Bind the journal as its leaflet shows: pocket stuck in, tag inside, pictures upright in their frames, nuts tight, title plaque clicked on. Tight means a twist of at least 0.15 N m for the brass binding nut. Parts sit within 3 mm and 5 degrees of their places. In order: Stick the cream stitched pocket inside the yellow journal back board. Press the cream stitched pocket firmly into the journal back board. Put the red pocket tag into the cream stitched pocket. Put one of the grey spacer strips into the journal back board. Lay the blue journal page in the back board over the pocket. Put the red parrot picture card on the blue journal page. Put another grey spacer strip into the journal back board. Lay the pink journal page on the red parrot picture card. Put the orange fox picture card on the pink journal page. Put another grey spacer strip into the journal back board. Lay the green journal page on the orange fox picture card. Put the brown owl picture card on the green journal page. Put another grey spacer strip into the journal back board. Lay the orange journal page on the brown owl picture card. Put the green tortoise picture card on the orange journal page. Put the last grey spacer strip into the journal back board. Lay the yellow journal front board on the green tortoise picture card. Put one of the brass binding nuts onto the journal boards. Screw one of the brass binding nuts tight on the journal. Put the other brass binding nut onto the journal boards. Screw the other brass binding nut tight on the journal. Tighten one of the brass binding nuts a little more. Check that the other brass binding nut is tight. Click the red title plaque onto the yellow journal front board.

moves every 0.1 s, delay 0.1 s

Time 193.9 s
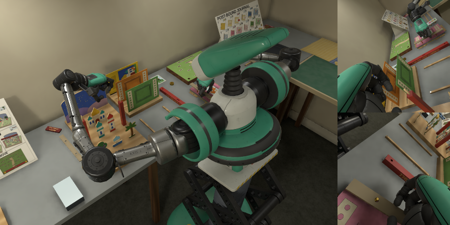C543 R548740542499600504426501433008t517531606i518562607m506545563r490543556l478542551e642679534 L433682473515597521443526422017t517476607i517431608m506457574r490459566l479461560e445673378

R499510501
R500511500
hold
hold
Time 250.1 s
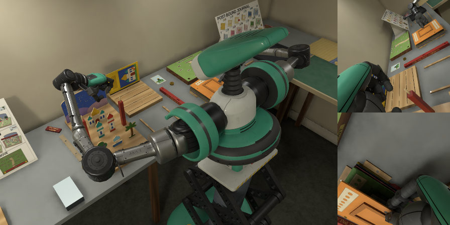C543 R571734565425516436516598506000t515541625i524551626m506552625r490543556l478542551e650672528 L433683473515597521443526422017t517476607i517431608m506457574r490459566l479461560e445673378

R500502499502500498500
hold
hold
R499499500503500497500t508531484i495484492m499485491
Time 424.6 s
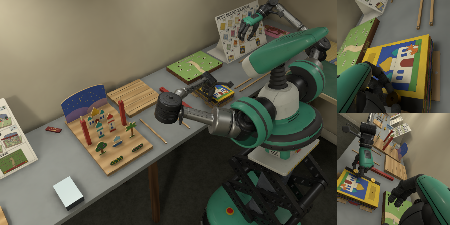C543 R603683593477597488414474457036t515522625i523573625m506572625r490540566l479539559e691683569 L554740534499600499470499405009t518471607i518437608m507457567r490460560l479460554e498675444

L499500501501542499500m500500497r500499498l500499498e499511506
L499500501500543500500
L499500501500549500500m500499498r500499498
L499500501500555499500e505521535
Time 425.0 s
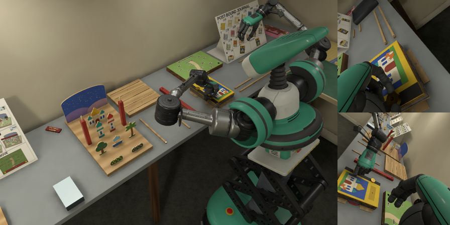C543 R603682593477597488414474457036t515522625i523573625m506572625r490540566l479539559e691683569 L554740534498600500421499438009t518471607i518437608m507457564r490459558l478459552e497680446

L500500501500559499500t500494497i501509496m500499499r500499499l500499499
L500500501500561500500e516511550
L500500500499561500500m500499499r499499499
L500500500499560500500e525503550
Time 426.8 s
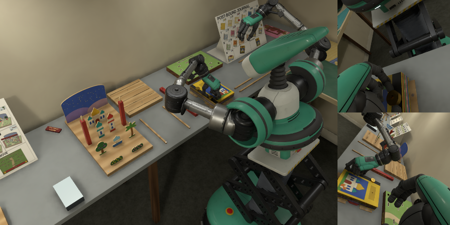C543 R603683593477597488414474457036t515522625i523573625m506572625r490540566l479539559e691683569 L554740534499600500408499539015t517474607i518433609m507455562r490458556l478458551e504688471

L499499499500438499500i500497499m500502507r501503505l500502505
L500499499501439499500m500500507r500501505e489482453
L500498499501446499500r500500504l500500503
L501498499501453499500m500500503r500499503e500471475
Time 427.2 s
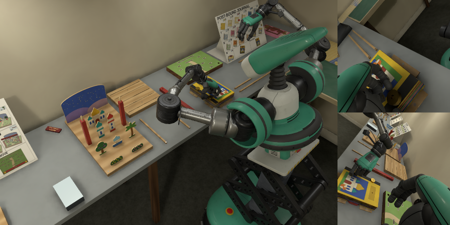C543 R603683593477597488414474457036t515522625i523573625m506572625r490540566l479539559e691683570 L553740535499600499410498456020t517477607i517428607m507457571r490460562l478461556e498683451

L500500499501457499500r500500502l501500502
L500499499501459500500m500500501r500500502
Re500500499 L501499499500460500500l501500502e502490497
L502499499500460500500e499507505
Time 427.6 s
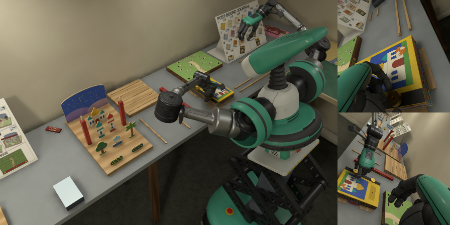C543 R603683593477597488414474457036t515522625i523573625m506572625r490540566l479539559e691683570 L553740534500600500447500415020t517478607i517429607m507457574r490460565l478461558e498673444

L501500499500455500500l500500501
L500500500500451500500
L500500500500446500500
L501500500500442500500e516492551
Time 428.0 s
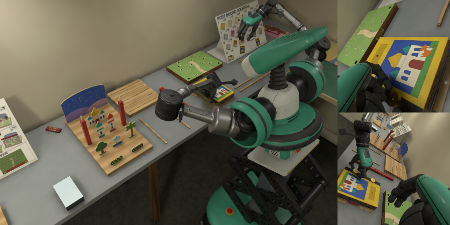C543 R603682593477597488414474457036t515522625i523573625m506572625r490540566l479539559e691683570 L554740534500600500504500400020t517478607i517429607m507456574r490459566l479461560e499674449

L501500500500446501500
L500499500499455502500
L500500499499471501500
L501500499499487501500
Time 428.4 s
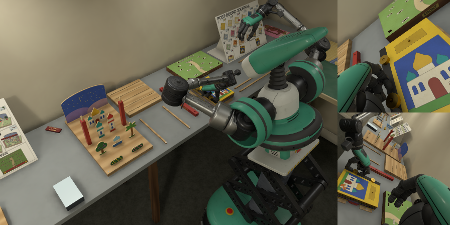C543 R603683593477597488414474457036t515522625i523573625m506572625r490540566l479539559e691683570 L553740534500600501575500434020t517478607i517429607m507456574r490459566l479461560e505672467

hold
L500500499
hold
L500500499t500496499i500503500
L500499499t501495500i501509501
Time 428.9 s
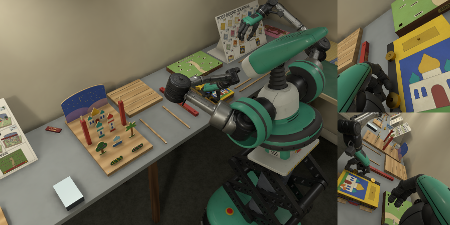C543 R603683593477597488414474457036t515522625i523573625m506572625r490540566l479539559e691683570 L553740534500600501582501443020t517478607i517429607m507456574r490459566l479461560e507672471

Li500505500
L500499499i500505500
L500500499500501500500i500503500
L500500500500508500500t499503500i500501500e497497493
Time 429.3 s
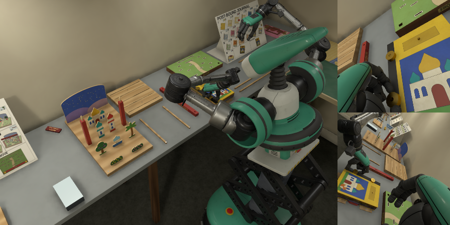C543 R603683593477597488414474457036t515522625i523573625m506572625r490540566l479539559e691683570 L554739534500600500582501443012t518473607i517435608m507456574r490459566l479461560e507672471

L500500500500520500500t499500498i500503498m500500499r500500499l500500499
L500500500500538500500t500496498i501506497m500500497r500500497l501500497e483501464
L500500500500552499500t500493497i501507496
L500499499500558500500i501506497m500500497r500500497l501499497e481507446
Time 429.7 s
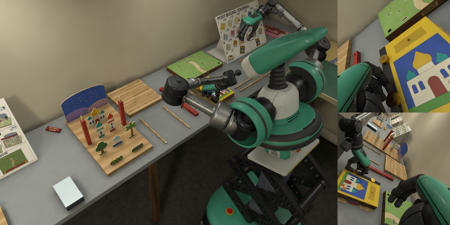C543 R603683593477597488414474457036t515522625i523573625m506572625r490540566l479539559e691683570 L554740534500600500564500423011t517473606i518437607m507456573r490459565l479461558e504672464

L499499500501558500500t501492498i502509497m500500497r500500497l501499497e488503453
L499499500501553500500t500493498m500500497
L499499501501546499500m500500497r500500497l500500498e496504479
L500500501501543499500m500500497l500500498
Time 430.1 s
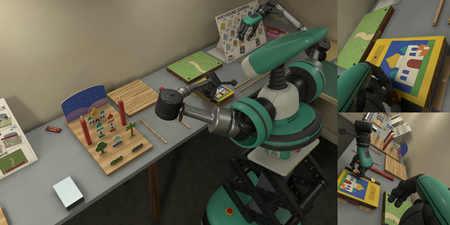C543 R603683593477597488414474457036t515522625i523573625m506572625r490540566l479539559e691683570 L554740534499600499491499400009t518471606i518437608m507456569r490460561l479460555e498674446

L499500500501542499500m500500497r500499497l500500498
L499500500500542499500e499513508
L499500501500544500500t500494497m500500497r500499498l500499499
L500500501500550500500t500495497i501509496m500499498l500499499
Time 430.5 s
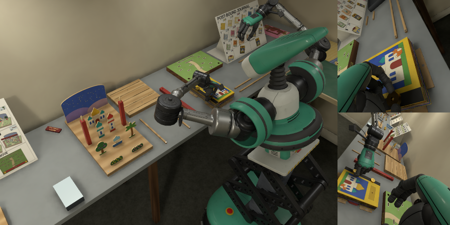C543 R603683593477597488414474457036t515522625i523573625m506572625r490540566l479539559e691683570 L554740534499600500436500423009t518471607i519437608m507456565r490459558l479460552e497678445

L500500500500555499500m500499498r499499499e505521535
L500500500499559499500i501508496l500499499
L501500500499561500500t500496497r500499499e516510549
L501500500499562500500r500499499
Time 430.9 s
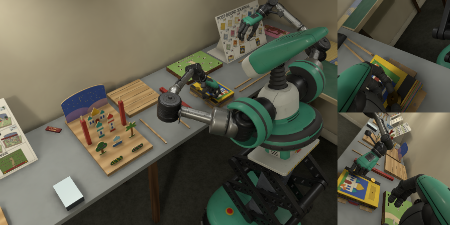C543 R603683593477597488414474457036t515522625i523573625m506572625r490540566l479539559e691683570 L554740534499600501401499486009t518470606i518436608m507455563r490458557l478459551e499685457

L501500499499560500500e525503549
L501500499499550500500
L500500499499537500500t500495497i501510495
L500500500499520500500
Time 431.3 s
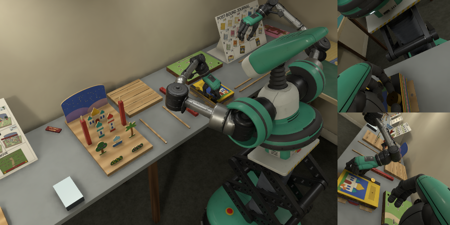C543 R603683593477597488414474457036t515522625i523573625m506572625r490540566l479539559e691683570 L554740534500600501421499561009t518470606i518436608m507455563r490457556l478458551e508687476

L500500500500508500500
hold
hold
Lt500495498
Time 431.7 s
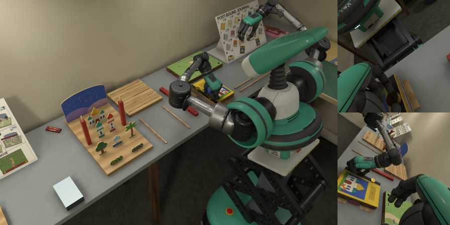C543 R603683593477597488414474457036t515522625i523573625m506572625r490540566l479539559e691683570 L554740534500600501433500575010t518470606i518436608m507455563r490457556l478458551e510688479

L500499500t500498499i501505498
L500499500499499500500t500501500i500500501
L500499500499493500500i500499500e497496496
L500500500500483500500t500502500i500498500
L499500500500465500500t500503500i500498499
L499500500500449500500t499504500i499497500e478499462
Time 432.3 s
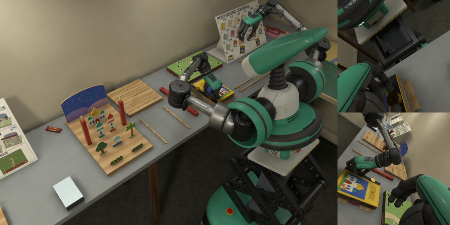C543 R603683593477597488414474457036t515522625i523573625m506572625r490540566l479539559e691683570 L554740534500600500426500567012t518472606i518435609m507455563r490457556l478458551e509687478

L499499500500441500500t499505500i499494499m500501505r500502503l500501501
L499499500501439499500t499503500m500502507r500502506l501502505e479491449
L499500499501438499500m500501508r500502506l500501504
L499499500501439499500m500500506r500500503l500501503
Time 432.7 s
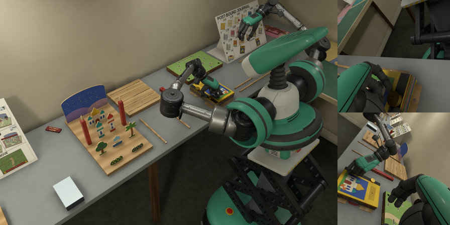C543 R603683593477597488414474457036t515522625i523573625m506572625r490540566l479539559e691683570 L554740534499600500400499497019t517477606i517429608m507457567r490459559l478460553e500685461

L500498499501446499500i500501500m500499504r500500502l501502503e495479464
L501498499501453499500i500501500r500500502e501469476
L500499499501457499500m500500502l501501502
L500500499501459500500r500500502l500500501
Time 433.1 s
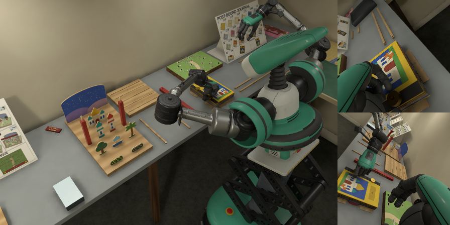C543 R603683593477597488414474457036t515522625i523573625m506572625r490540566l479539559e691683570 L554740534499600500430499429020t517477606i517429607m507456573r490460563l479462557e498677446

L501500499500460500500r500500502e502489498
Re499502500 L501499499500460500500r500500502l500499501e499505505
L500500499500456500500
L500499500500451500500l500499501
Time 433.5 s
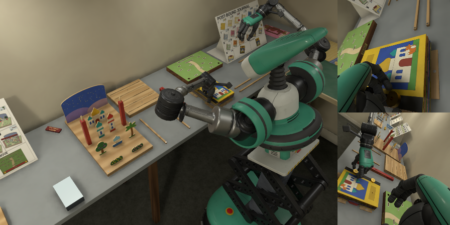C543 R603683593477597488414474457036t515522625i523573625m506572625r490540566l479539559e691684570 L554740534500600500479500402019t517477606i517429607m507457574r490460565l479462558e498672445

L501499500500446500500
L501500500500442501500
L501500500500446501500e522492553
L501500500499455501500
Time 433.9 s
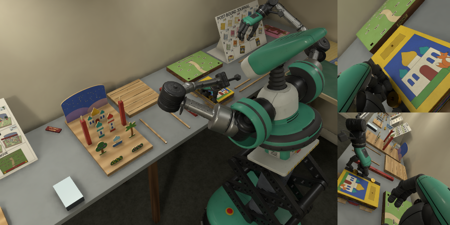C543 R603682593477597488414474457036t515522625i523573625m506572625r490540566l479539559e691684570 L554740534501600500550500413019t517477606i517429607m507457574r490460566l479461559e502671458

L501499499499471501500
L501501498499486501500
hold
hold
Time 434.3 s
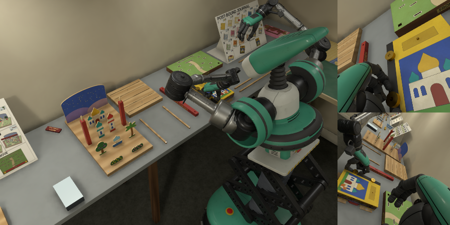C543 R603683593477597488414474457036t515522625i523573625m506572625r490540566l479539559e691683570 L554740534500600501582501443019t517477606i517429607m507457574r490460566l479461559e508669471

hold
Lt500497500i500503500
L500499500t501495500i501505500
hold
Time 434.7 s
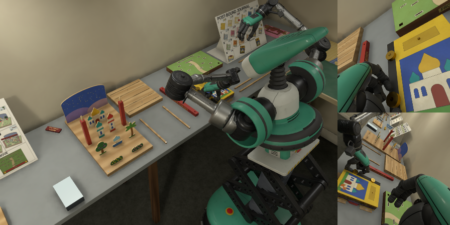C543 R603683593477597488414474457036t515522625i523573625m506572625r490540566l479539559e691683570 L554740534499600501583501444017t517476607i517431608m507457574r490460566l479461559e508669471

L500500500500502500500t500497500i500505500
L501501500500509500500i500505500
L500500500500518500500t499502500i500501500
L499500500500535500500t500499498i500502498m500500498r500500498l500500499e484501467
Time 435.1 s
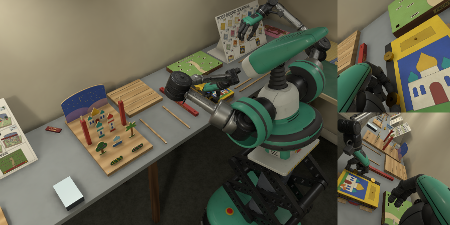C543 R603683593477597488414474457036t515522625i523573625m506572625r490540566l479539559e691683570 L554740534499600500578501437011t517472607i518436608m507457574r490460566l479461559e508670470

L499500500500551499500t500495498i501505497m500500497r500500497l501500497
L500499500500559500500t501494497i501506497m500500497e479507445
L499499500501559500500t500493498i501508498m500500497r500500497l501499497e487505453
L499499500501552500500t500492497m500500497r500500497
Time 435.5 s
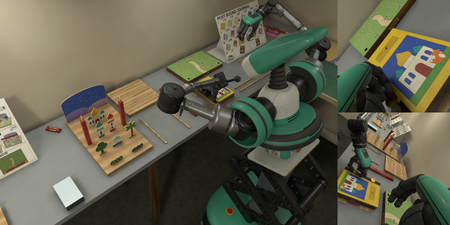C543 R603682593477597488414474457036t515522625i523573625m506572625r490540566l479539559e691683569 L554740534499600499520499402010t518472606i518436607m507457571r490460563l479461557e500671454

L499499501501545499500i501509497m500500497l500500498
L499499501501542499500i502509496m500500497r500500497l500500498
L499499501501541499500m500500497l500500498
L499499502500540499500e495526504
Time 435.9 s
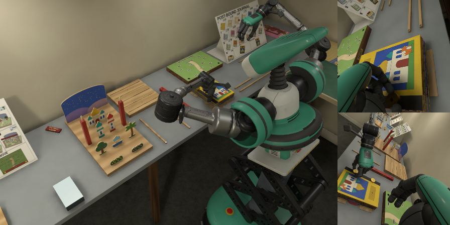C543 R603683593477597488414474457036t515522625i523573625m506572625r490540566l479539559e691683569 L554740534499600500457500410010t519472607i518437608m507456568r490460560l479460554e498673444

L499500502500541499500m500500497r500499498l500499498e496538512
L499500502500547500500
L500500502500554500500
L500500502500558499500t498492496m500499498r499499498l500499499
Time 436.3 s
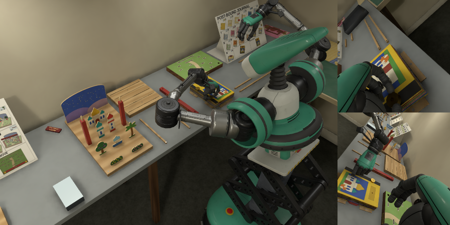C543 R603682593477597488414474457036t515522625i523573625m506572625r490540566l479539559e691683570 L554740534499600500413499451010t520471607i518436608m507456564r490459558l478459552e497685448

L500500501500560499500
L500500501500561500500e521507552
L501500501499561500500t497493496r500498499e525498552
L501500501499554500500e525493544
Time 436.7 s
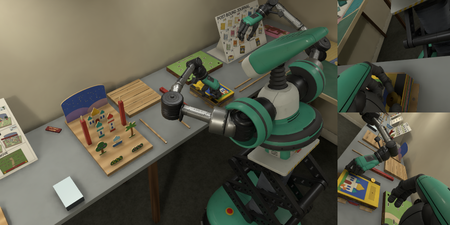C543 R603682593477597488414475457036t515522625i523573625m506572625r490540566l479539559e691683570 L554740534499600501405499532010t519471607i518436608m507455563r490458556l478458551e502691466

L501500501499542500500
L501499501499526501500
hold
hold
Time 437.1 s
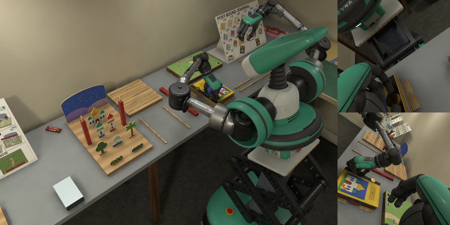C543 R603683593477597488414474457036t515522625i523573625m506572625r490540566l479539559e691683569 L554740534500600501433500574010t518471607i518436608m507455563r490457556l478458551e510690479

Lt499494497i501508496
L501499501500499500500t499498499i500504499
L501499502500493500500t500501500i500499500
L501499502500483500500e493499491
L500500501500465500500t500502500i500498500
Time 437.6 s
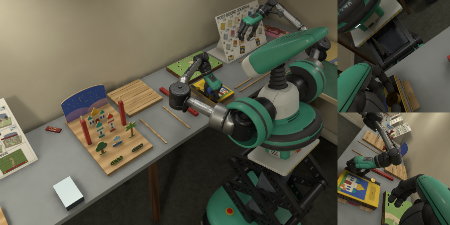C543 R603683593477597488414474457036t515522625i523573625m506572625r490540566l479539559e691683569 L554740534500600501431499572011t518471607i518435608m507455563r490457556l478458551e510690479

L499500500499449500500t500503500i500498500e477499462
L498499500500441499500t499505500i499495500m500500501
L499498499500439499500m500501505r500501502l500501501e478493449
L499499499500438499500m500501506r500502506l501502505
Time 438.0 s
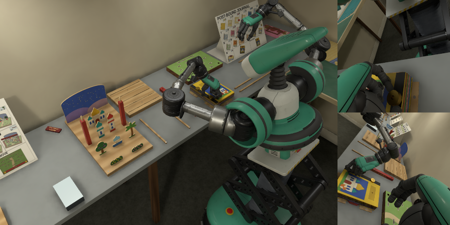C543 R603683593477597488414474457036t515522625i523573625m506572625r490540566l479539559e691683570 L554740535499600500402499519016t518475607i518432608m507455563r490457556l478458551e502689466

L500499499500439499500m500500506r500502504l500502504e488484453
L500499499501445499500m500500506r500502506l501501506e494476462
L501498499501451499500m499500505r500501505
L501499499501455499500l501500504
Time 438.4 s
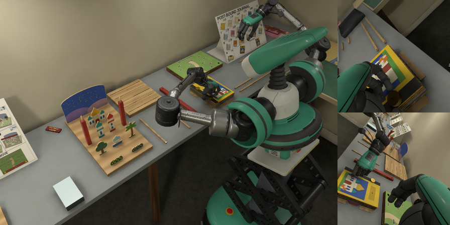C543 R603682593477597488414474457036t515522625i523573625m506572625r490540566l479539559e691683569 L554740535499600500420499441019t517477607i517429608m507456570r490459561l478460556e497683448

L501500499500457499500m500500502r500500502
L500500499500458500500r500500501e501493499
L500500499500456500500r500500501
L501500499500453500500
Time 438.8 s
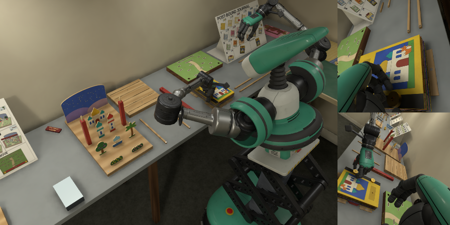C543 R603683593477597488414474457036t515522625i523573625m506572625r490540566l479539559e691683569 L554740534500600500468500405019t517477607i517429608m506456574r490460565l479461560e497676444

L501498500500450501500
L501500500500445501500e513492546
L500500500500442501500
L500499500500448501500e522492551
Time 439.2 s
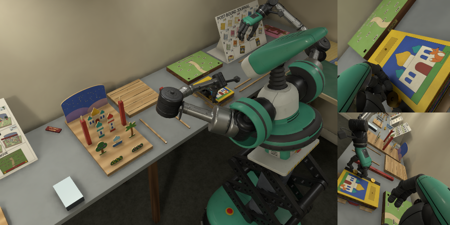C543 R603682593477597488414474457036t515522625i523573625m506572625r490540566l479539559e691683570 L554740534501600500537500407019t517477607i517429608m506456574r490460566l479461560e500675455

L501500499499459501500
L501500499499476501500
L501500499499490501500
hold
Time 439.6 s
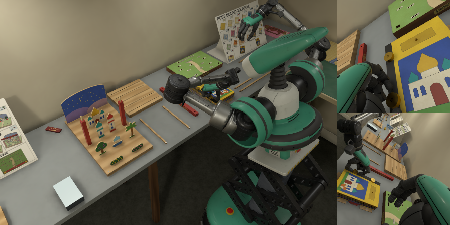C543 R603683593477597488414474457036t515522625i523573625m506572625r490540566l479539559e691683569 L554740534501600501581500442019t517477607i517429608m506456574r490460566l479461560e507673470

hold
hold
Lt500495500i500506500
hold
Li500506500
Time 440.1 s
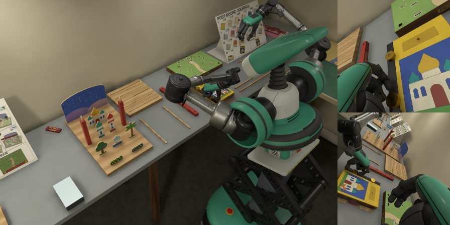C543 R603683593477597488414474457036t515522625i523573625m506572625r490540566l479539559e691683569 L554740534500600501583501444018t517476607i517431608m506456574r490460566l479461560e507673471

L500500500500501500500t501498500i501505500
L500500500500508500500
L499500500500519500500t500502499i500501499
L499500500500536500500t500499498i501504497m500500499r500500499l500500499e483500465
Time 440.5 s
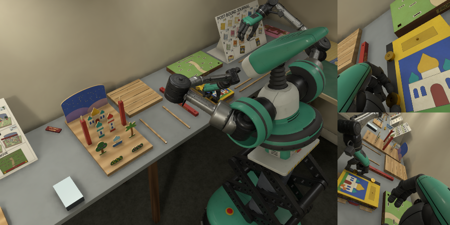C543 R603683593477597488414474457036t515522625i523573625m506572625r490540566l479539559e691683569 L554740534500600500580501440011t517472607i518437609m506456574r490460566l479461560e507673470

L500500499500551500500t500495497i501507496m500500497r500500497l500500497
L500499499500558500500t500492497i501508496
L499499500500559500500m500500497r500500497l501500497e486504451
L499499500501553499500t499492497i502510496m500500497r500500497l501499498
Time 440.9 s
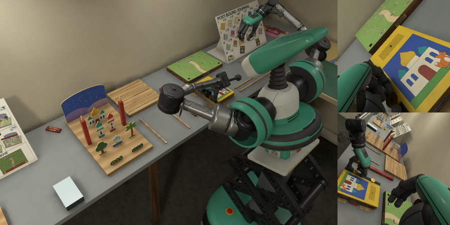C543 R603683593477597488414474457036t515522625i523573625m506572625r490540566l479539559e691683569 L554740534499600499530499405011t518472606i518437608m507456572r490460564l479460557e499675454

L499499501501547499500t499493497m500500497l501499498e496500477
L499499501501543499500m500500497r500500497l500500498
L499499501501542499500
L499499502501542499500m500500497r500499497l500500498e499512507
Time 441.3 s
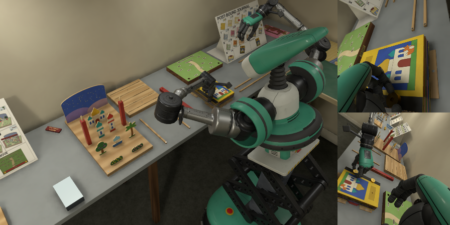C543 R603682593477597488414474457036t515522625i523573625m506572625r490540566l479539559e691683569 L554740534499600499462499407010t518472607i518437608m507456568r490460560l479460555e497675444

L499500502500543500500
L500500502500549500500m500500497r500499498l500499498
L500500502500555499500e505521535
L500500501500559499500
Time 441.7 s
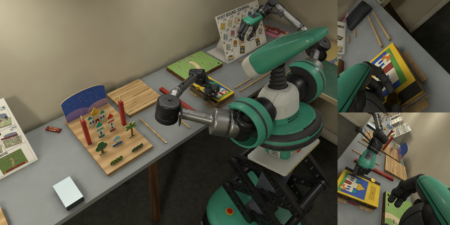C543 R603682593477597488414474457036t515522625i523573625m506572625r490540566l479539559e691683569 L554740534498600500416499446010t519472607i518437608m507456565r490459558l479460553e497682449

L501500501500560500500m500499499r499499499l500499499e516512550
L501500501499561500500
L501500501499560500500e526503551
L501500501499551500500t497493496m500499499r500499499
